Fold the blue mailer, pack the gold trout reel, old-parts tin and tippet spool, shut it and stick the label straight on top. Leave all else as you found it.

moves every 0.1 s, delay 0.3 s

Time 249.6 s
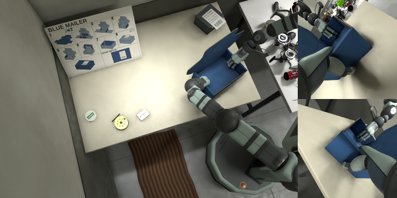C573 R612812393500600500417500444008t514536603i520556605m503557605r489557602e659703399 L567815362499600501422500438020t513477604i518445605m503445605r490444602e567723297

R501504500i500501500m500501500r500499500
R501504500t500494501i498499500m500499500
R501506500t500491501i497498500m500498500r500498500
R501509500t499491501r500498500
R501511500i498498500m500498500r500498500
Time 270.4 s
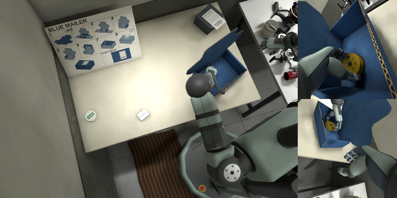C573 R642783397500600500405500532033t512517604i518562605m503562605r489563602e681674359 L577812373500600500460500408071t513502604i517417605m502419605r490425603e539704323

Lr499500499
Lt500499500
hold
hold
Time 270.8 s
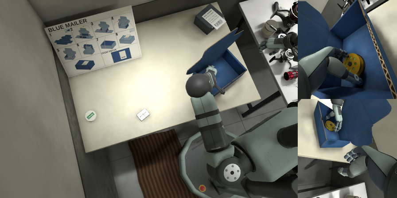C573 R642783397500600500405500532033t512517604i518562605m503562605r489563602e681674359 L577812373500600500460500408081t513509603i518412605m503413605r490412603e539704323

L500477499t500498501i500502501m500502500r500501500
L500455499
L500445498
L499449495500501500500
L489461487500503500500
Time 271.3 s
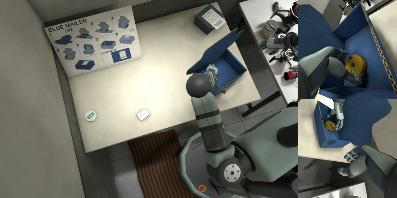C573 R642783397500600500405500532033t512517604i518562605m503562605r489563602e681674359 L577806373500600500460500408081t512508604i518414605m503414605r489413602e539701323

L478478477500505500500
L468491468500506500500
L464497464500506500500
L462499462500507500500
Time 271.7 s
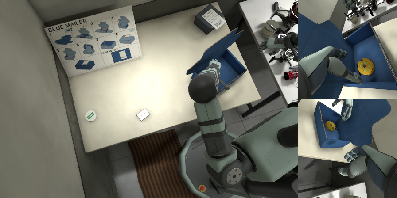C573 R642783396500600500405500532033t512517604i518562605m503562605r489563602e681674359 L574787370500600500457500410080t513507604i518414605m503414605r489413602e538684314

L462500461500507500500e462499470
L463500461500507500500
L462501463499507500500
L460502466499507500500
